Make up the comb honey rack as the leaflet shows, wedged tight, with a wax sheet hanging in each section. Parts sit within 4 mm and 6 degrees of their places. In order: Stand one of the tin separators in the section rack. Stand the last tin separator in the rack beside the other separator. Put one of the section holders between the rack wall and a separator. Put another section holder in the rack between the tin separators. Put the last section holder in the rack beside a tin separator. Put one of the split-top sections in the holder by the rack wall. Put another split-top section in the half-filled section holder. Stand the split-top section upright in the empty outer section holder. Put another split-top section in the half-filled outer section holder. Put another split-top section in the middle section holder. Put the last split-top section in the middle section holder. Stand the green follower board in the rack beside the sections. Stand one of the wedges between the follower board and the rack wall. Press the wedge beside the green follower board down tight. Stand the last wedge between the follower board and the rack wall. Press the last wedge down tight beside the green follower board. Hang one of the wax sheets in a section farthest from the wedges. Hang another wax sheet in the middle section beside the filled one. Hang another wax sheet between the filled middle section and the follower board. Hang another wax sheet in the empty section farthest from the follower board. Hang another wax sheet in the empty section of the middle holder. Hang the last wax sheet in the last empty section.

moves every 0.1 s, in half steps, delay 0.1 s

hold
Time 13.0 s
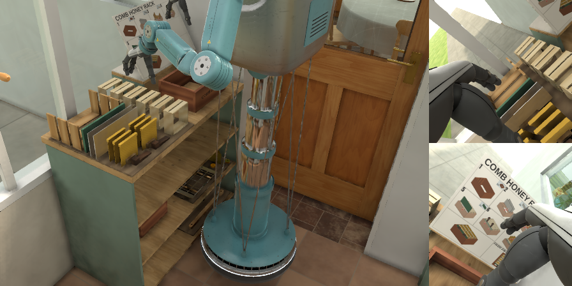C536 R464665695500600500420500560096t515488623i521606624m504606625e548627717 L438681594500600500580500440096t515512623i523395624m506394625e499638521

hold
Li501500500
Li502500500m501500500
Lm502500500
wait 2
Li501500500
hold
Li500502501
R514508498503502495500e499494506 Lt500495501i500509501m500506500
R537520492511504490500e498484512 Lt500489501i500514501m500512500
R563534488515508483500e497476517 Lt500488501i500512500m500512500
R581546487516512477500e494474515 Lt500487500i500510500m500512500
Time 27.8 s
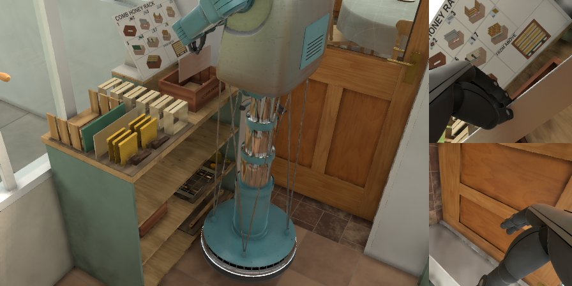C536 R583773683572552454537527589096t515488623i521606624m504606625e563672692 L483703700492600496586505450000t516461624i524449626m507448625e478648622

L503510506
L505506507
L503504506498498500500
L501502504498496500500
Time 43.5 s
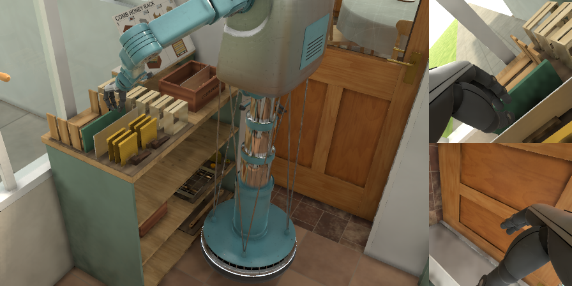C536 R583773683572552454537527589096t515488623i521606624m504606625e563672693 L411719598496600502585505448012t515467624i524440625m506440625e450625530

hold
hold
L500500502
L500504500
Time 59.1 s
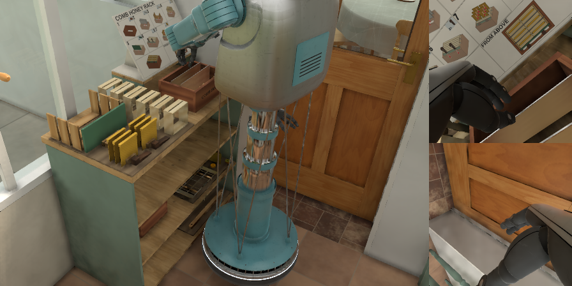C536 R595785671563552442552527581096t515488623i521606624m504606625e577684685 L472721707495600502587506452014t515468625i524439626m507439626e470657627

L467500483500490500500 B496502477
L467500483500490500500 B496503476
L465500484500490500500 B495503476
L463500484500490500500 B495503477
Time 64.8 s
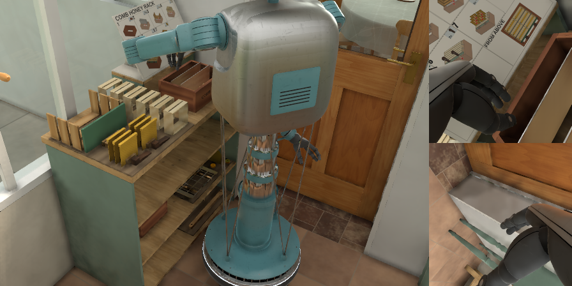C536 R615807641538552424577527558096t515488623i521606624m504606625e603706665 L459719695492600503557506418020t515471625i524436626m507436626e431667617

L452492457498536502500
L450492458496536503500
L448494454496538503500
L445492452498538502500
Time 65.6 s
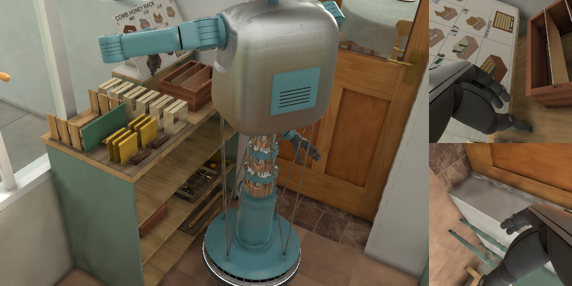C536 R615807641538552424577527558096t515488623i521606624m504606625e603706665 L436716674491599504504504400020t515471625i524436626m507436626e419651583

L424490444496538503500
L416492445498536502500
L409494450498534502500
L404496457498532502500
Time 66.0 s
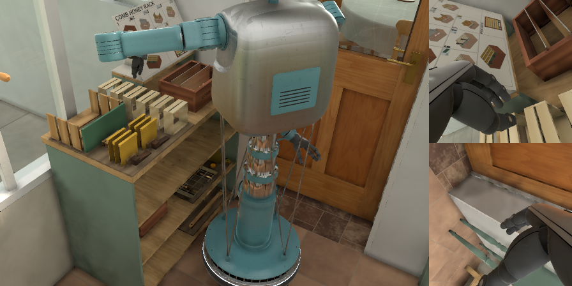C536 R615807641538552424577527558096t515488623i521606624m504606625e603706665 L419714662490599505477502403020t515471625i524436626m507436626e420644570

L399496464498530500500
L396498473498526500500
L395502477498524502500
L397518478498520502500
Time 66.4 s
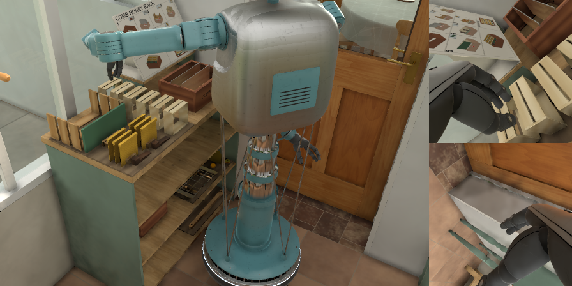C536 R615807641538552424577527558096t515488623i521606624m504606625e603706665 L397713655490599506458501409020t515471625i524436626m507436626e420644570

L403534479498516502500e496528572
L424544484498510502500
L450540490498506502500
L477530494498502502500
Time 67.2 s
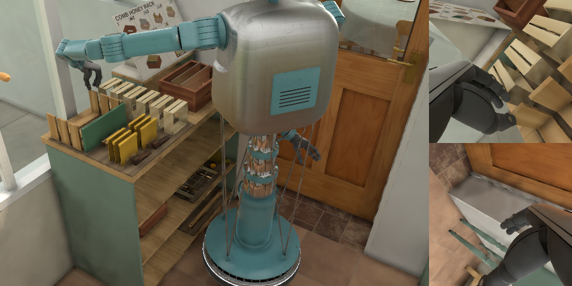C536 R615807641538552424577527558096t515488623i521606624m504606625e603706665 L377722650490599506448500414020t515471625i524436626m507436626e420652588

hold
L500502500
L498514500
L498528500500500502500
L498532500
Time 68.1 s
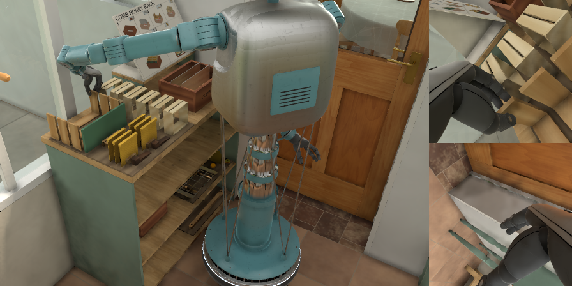C536 R615807641538552424577527558096t515488623i521606624m504606625e603706665 L376729650489599506448500414020t515471625i524436626m507436626e421657592

Lt500495500i500503500m500503500
Lt500492500i500506500m500506500
Li500506500
Lt500493499i500507499m500506499
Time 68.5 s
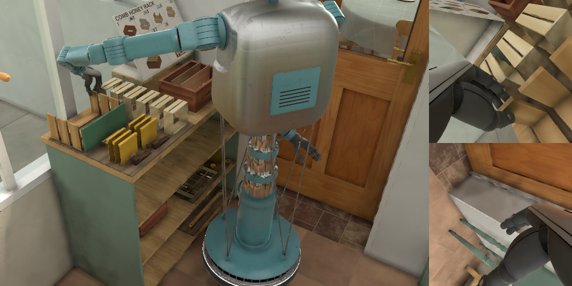C536 R615807641538552424577527558096t515488623i521606624m504606625e603706665 L376730650489599506448500414010t515466625i524440626m507440626e421657592

Lt500493499i500507499m500506499
Lt500499500i499501500m500503500
Lt501491497i498504499m499503499
Lt502481493i498508497m499506496
Lt503475489i498512495m499510494
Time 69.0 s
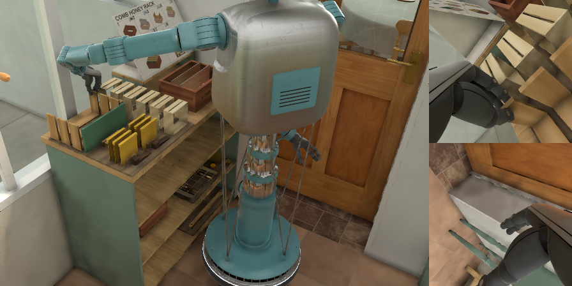C536 R615807641538552424577527558096t515488623i521606624m504606625e603706665 L376730650489599506448500414004t515462625i524444626m506443626e421657592

hold
Lt503476490i497512495m499511495
hold
L500498500
L500492502494500503500
L500482502487498506500
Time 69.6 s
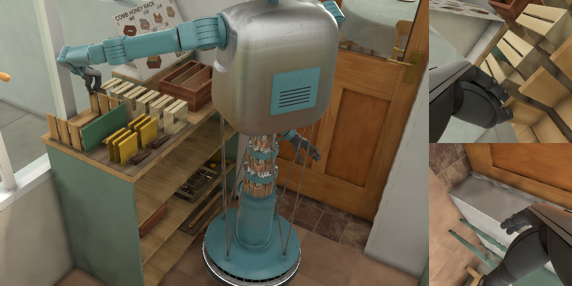C536 R615807641538552424577527558096t515488623i521606624m504606625e603706665 L376729650489599506448499414002t515461624i524444626m506444625e421657592

L501472504484496511500
L502462502484498511500
L502436502487498508500
L502408502
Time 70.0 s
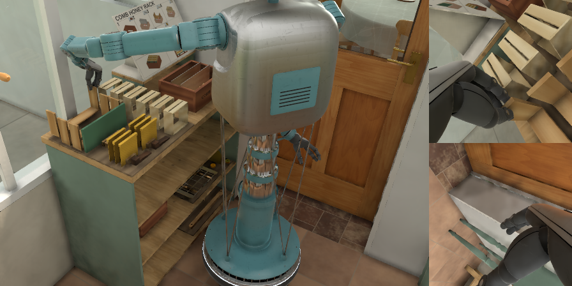C536 R615807641539552424577527558096t515488623i521606624m504606625e603706665 L376722650482598494450486414002t515462625i524444625m506445625e419651589

L508394501498500500500
L520394499
L549414500498500500500
L579440501
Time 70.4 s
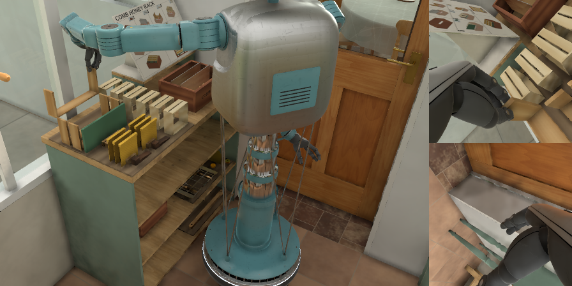C536 R615807641539552424577527558096t515488623i521606624m504606625e603706665 L379701651481598493451484414002t515462625i524444625m506445625e418643582

L602468503
L610490504498500500500
L612500504
L612502504t502475489m500509495
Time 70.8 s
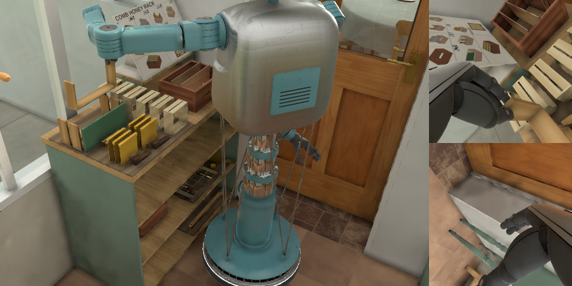C536 R615807641538552424577527558096t515488623i521606624m504606625e603706664 L401695651479597491451482415002t515462625i524444625m506445625e420640570

L613500508
L612500516498502498500
L605500533
L598500551498500500500e487504557
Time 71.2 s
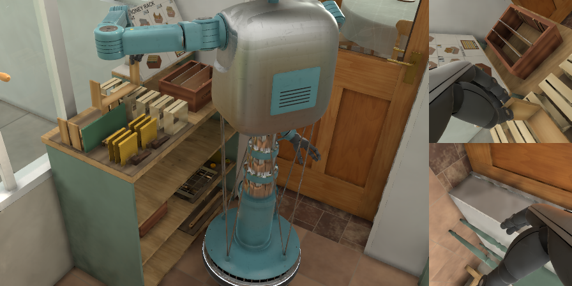C536 R615807641538552424577527558096t515488623i521606624m504606625e603706665 L425695654479597491451481415002t515462625i524444625m506445624e420639567

L584500569e487500583
L573498583498500500500e493506603
L564500591e500510611
L560502593498500500500e509508614
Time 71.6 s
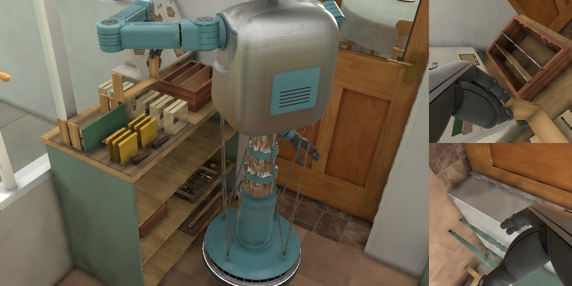C536 R615807641539552424577527558096t515488623i521606624m504606625e603706665 L442695669479597489451480415002t515462625i524444625m506445624e418640584

L558500596e517504613
L557498598e526504611
L556498596e534502606
L556500594500500502500e541500601
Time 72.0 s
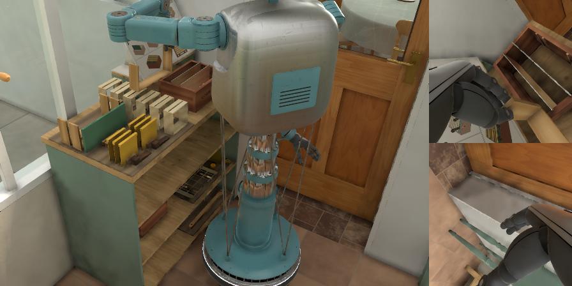C536 R615807641538552424577527558096t515488623i521606624m504606625e603706665 L454695690479597488451479415002t515462625i524444625m506445624e421641608

L556500596498500502500
L558500596
L558500596t501475489m499509496
L556500596
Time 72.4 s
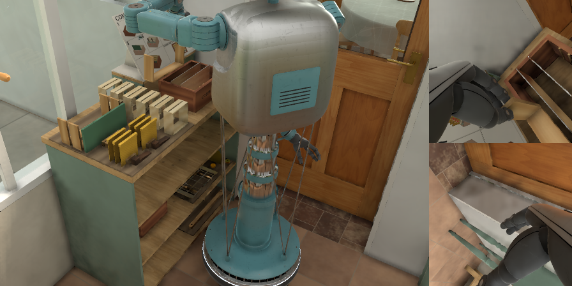C536 R615807641538552424577527558096t515488623i521606624m504606625e603706665 L467695711478597487451477416002t515462625i524444625m506445624e432642630

L556506594500500502500
L553514590
L543522574
L529526554500502500500
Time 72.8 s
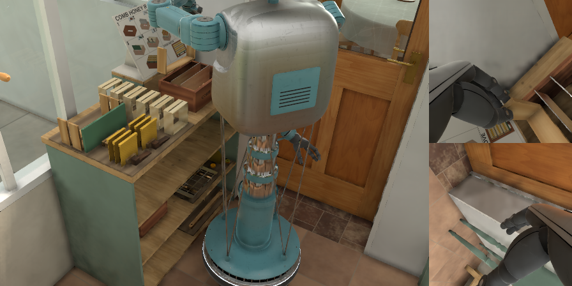C536 R615807641538552424577527558096t515488623i521606624m504606625e603706665 L479697730478596486451477416002t514462625i524444625m506444625e451643648

L515518528
L504508510500500502500
hold
hold
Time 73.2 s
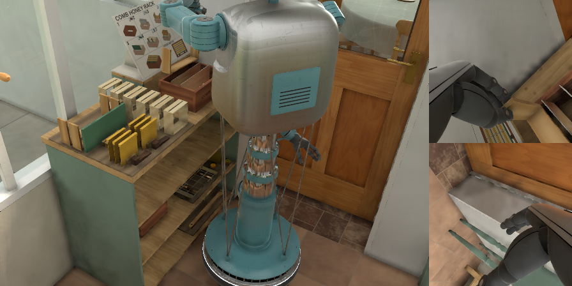C536 R615807641538552424577527558096t515488623i521606624m504606625e603706665 L481700736477596486451476416002t514462625i524444625m506444625e461645654

L498506498
L498512498498498500500
L498514498
L500510500
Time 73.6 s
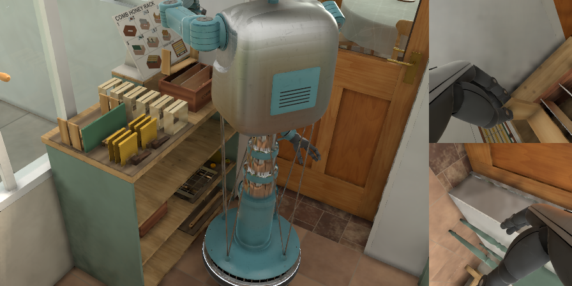C536 R615807641538552424577527558096t515488623i521606624m504606625e603706665 L481702735477596485452476416002t514462625i524444625m506444625e461645654

L500508500
L502508500
L500510500
L500512502498500500500
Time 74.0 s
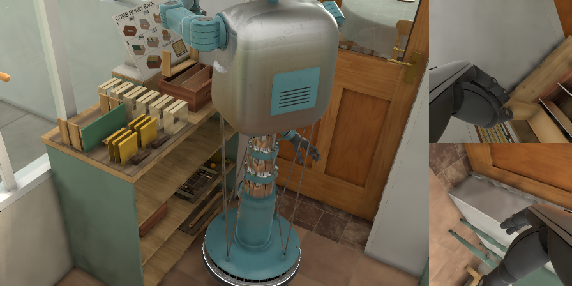C536 R615807641538552424577527558096t515488623i521606624m504606625e603706665 L481703735477596485452476416002t514462625i524444625m506444625e462646654

hold
L502502500
hold
hold
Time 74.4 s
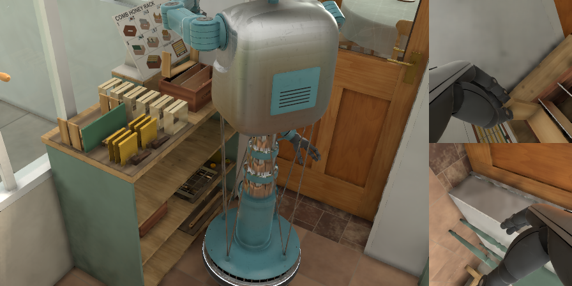C536 R615807641538552424577527558096t515488623i521606624m504606625e603706665 L481705736477596485452475416002t514462625i524444625m506444625e463647655

L506500497500500500500m500508496
L510502496500500498500
L508508497e500498500
L502514502
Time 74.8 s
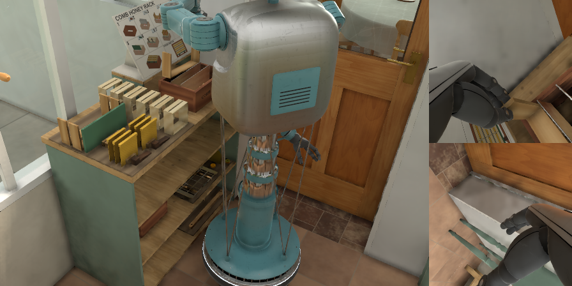C536 R615807641538552424577527558096t515488623i521606624m504606625e603706665 L482705735478596485452476416002t514462625i524445625m506444625e462647654

L501516504
L502516502
L500512500
L498512500
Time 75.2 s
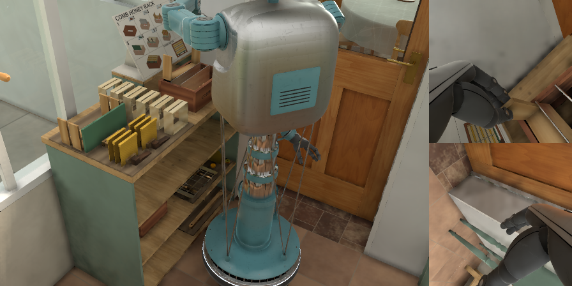C536 R615807641538552424577527558096t515488623i521606624m504606625e603706665 L483709736478596485452476416002t514462625i524444625m506444624e463648655

L498512498502500500500
L497508496
L497504496502500500500
hold
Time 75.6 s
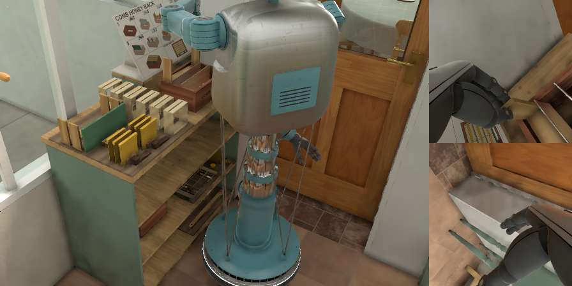C536 R615807641538552424577527558096t515488623i521606624m504606625e603706665 L482711735478597486452477416002t514462625i524444625m506444624e462650654

L500500500
hold
L500502500
L497514496504500497500
L493530493507498495500
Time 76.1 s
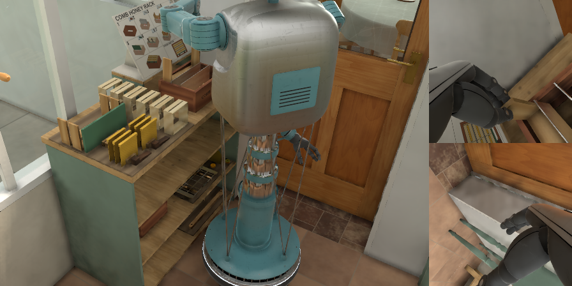C536 R615807641538552424577527558096t515488623i521606624m504606625e603706665 L482711735479597487452478415002t514462625i524444625m506444624e462650654

L493544495508498497500
L498554498
L500556500
L500550500
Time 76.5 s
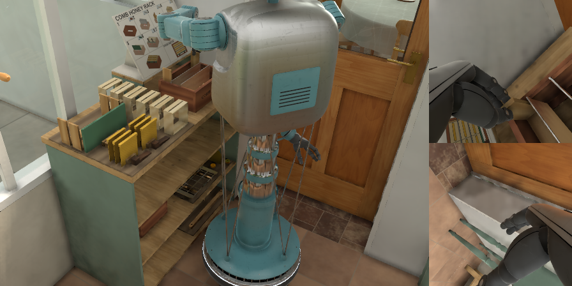C536 R615807641538552424577527558096t515488623i521606624m504606625e603706665 L481721734481598490452482414002t514462625i524444625m506444624e459656651

L500538500
L500526500t501481493i498509497m499506498
L500514500500500500500t500493498i499503499m500502499
Lt500501500i500499500m500499500
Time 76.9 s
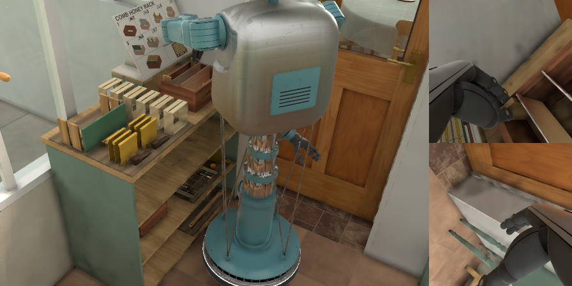C536 R615807641538552424577527558096t515488623i521606624m504606625e603706665 L481729734481598490452482414003t514462625i524444625m506444625e463660651

Lt500501500
Lt500501500i500498500m500498500
Lt500501499i500497500m500497500
Lt500505499i500493500m500494500
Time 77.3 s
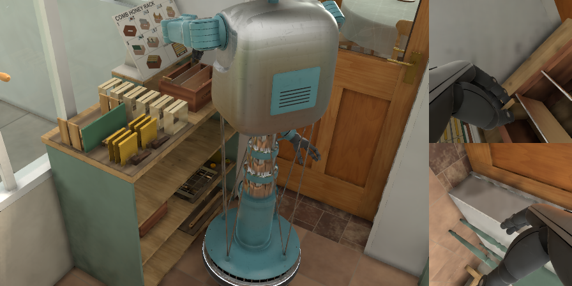C536 R615807641538552424577527558096t515488623i521606624m504606625e603706665 L481729734481598490452482414007t514465625i523443625m506442625e463660651

Lt501505499i500492500m500496500
Li500493500
Lt501501500i501494500
Li501496501m500499501
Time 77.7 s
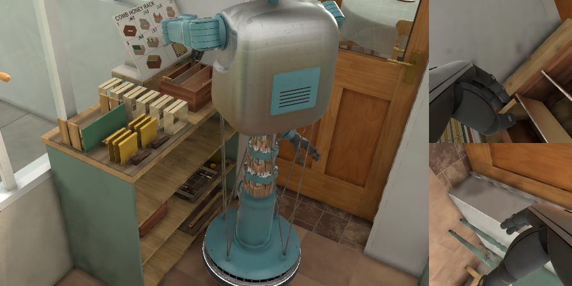C536 R615807641538552424577527558096t515488623i521606624m504606625e603706665 L481729734481598490452482414017t515470624i523437625m506438625e463660651

hold
hold
L500476498t500501500i500496501m500499500
L494454491e466470491
L468456465502500498500i500501500e428472467
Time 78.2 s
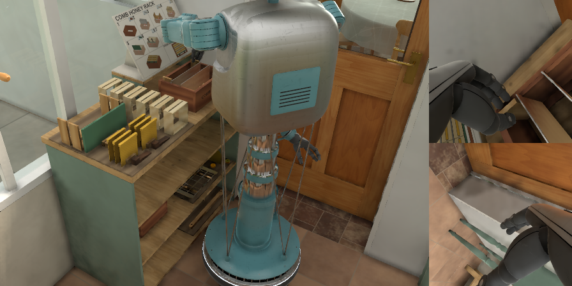C536 R615807641538552424577527558096t515488623i521606624m504606625e603706665 L481727734481598490452482414019t515470624i524434625m506437626e462660651

L443476434501500496500i500503500e401484439
L429486416501500496500
L429488414501500494500
L429490414501500494500
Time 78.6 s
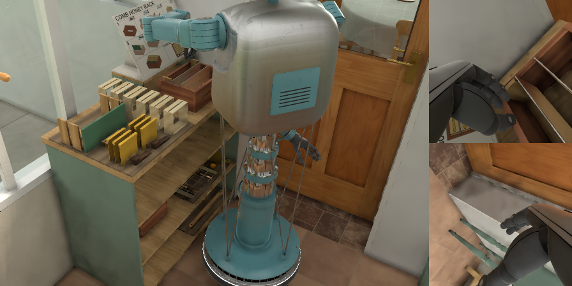C536 R615807641539552424577527558096t515488623i521606624m504606625e603706665 L471720723483598492452485414020t515470624i524435626m506436625e444655640

L427492415501502496500
L427492415501502496500
L429490414501500494500e449484409
L429490416
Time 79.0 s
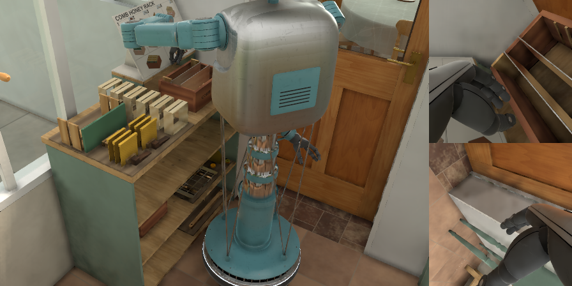C536 R615807641538552424577527558096t515488623i521606624m504606625e603706665 L457718704486599494451488414019t515470624i524435626m506436625e428654620

L429490416499500496500
L429492416501502494500
L427490417
L429490414501500496500
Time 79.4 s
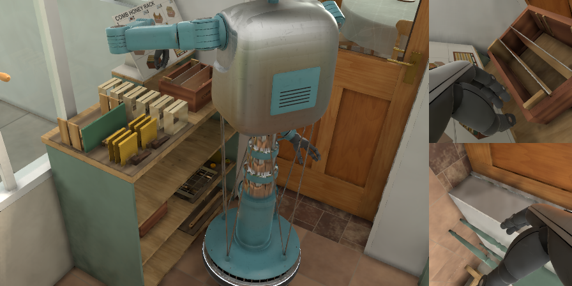C536 R615807641538552424577527558096t515488623i521606624m504606625e603706665 L442716687490599496450491414019t515470624i524435626m506436625e420651600

L429490416501500496500
L428492419499500496500
L424492421501500494500
L419494426
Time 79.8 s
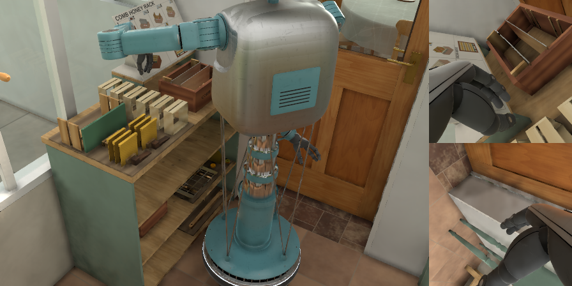C536 R615807641538552424577527558096t515488623i521606624m504606625e603706665 L427714668493600497450494414019t515470624i524435626m506436625e419647582

L414496431501502496500
L411498440501502496500
L408504444501500496500
L408520448501500496500
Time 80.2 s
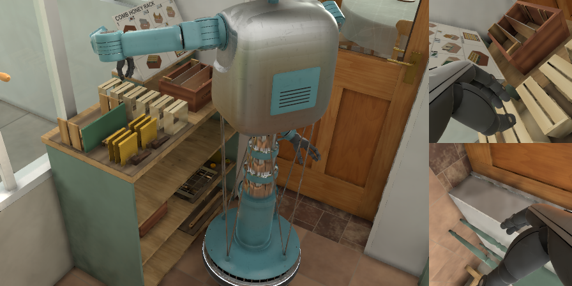C536 R615807641538552424577527558096t515488623i521606624m504606625e603706665 L409713654497600499449497414019t515470624i524435626m506436625e420644572

L416534455
L438544466500500498500
L460542478e498512527
L480526489e499506516
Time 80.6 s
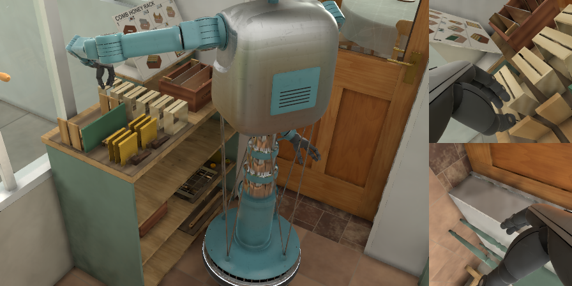C536 R615807641538552424577527558096t515488623i521606624m504606625e603706665 L392719644500600500449500414019t515470624i524435626m506436625e419647575

hold
hold
hold
L500514500
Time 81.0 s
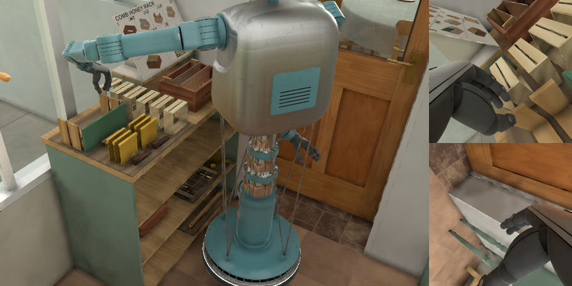C536 R615807641538552424577527558096t515488623i521606624m504606625e603706665 L389722643500600499449499414019t515470624i524435626m506436625e419648577

L500530500500502500500
L500536500
L500530500
L502518500
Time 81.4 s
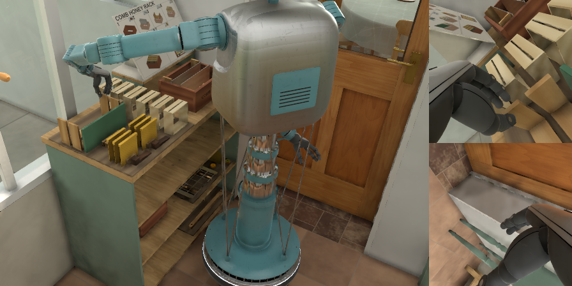C536 R615807641538552424577527558096t515488623i521606624m504606625e603706665 L389727643500600499448499414019t515470624i524435626m506436625e419650579

hold
hold
Lt500498500i500504500m500503500
Lt500496500i500506500m500505500
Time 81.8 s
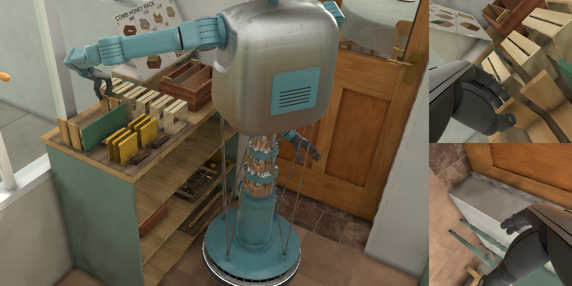C536 R615807641538552424577527558096t515488623i521606624m504606625e603706665 L389730642500600499448499415019t515470624i524436626m506436625e420652579

Lt500496500i500506500m500505500
Lt500496500i500506500m500506500
Lt500496500i500506500m500506500
Lt500496500i500507499m500506499
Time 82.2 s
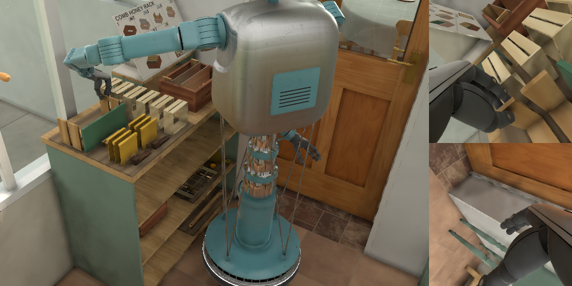C536 R615807641538552424577527558096t515488623i521606624m504606625e603706665 L389730643500600499448499414008t515466624i524443626m506443626e420651579

Lt500499500i500504499m500501499
Lt501492497i499505498m500504498
Lt502482493i498508496m499507496
Lt503476490i497511495m499510495
Lt502478491
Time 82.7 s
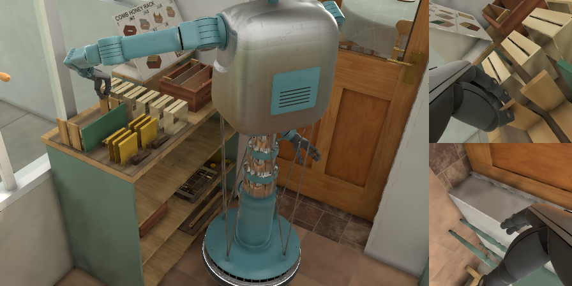C536 R615807641538552424577527558096t515488623i521606624m504606625e603706665 L389730642500600499448499414003t515464624i524446625m507446625e420651579

Lt502478491m499510495
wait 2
L500498500
L500490502494500503500
L501482504487500508500
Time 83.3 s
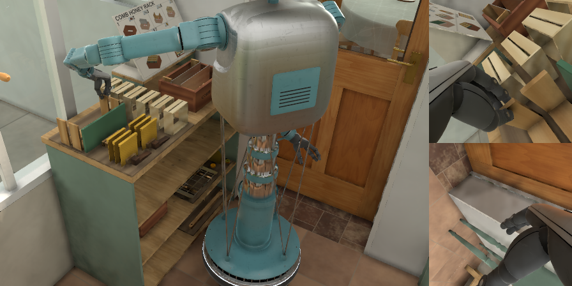C536 R615807641538552424577527558096t515488623i521606624m504606625e603706665 L389729642499600499448499414002t515463624i524446625m506446625e420651579

L503472504484500511500
L503460504484500511500
L500434502489500508500
L502408502494500503500
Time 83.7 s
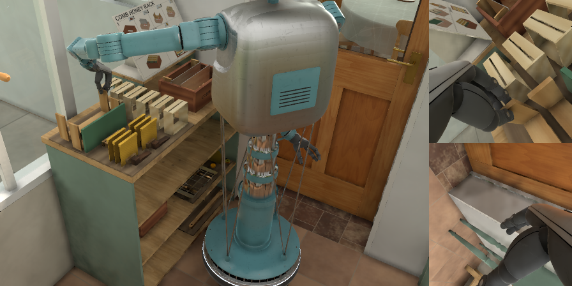C536 R615807641538552424577527558096t515488623i521606624m504606625e603706665 L389722643492599488449486415002t515464624i524446625m506446625e419648578

L509394505
L522398511498500500500
L547420527
L574444543498500500500
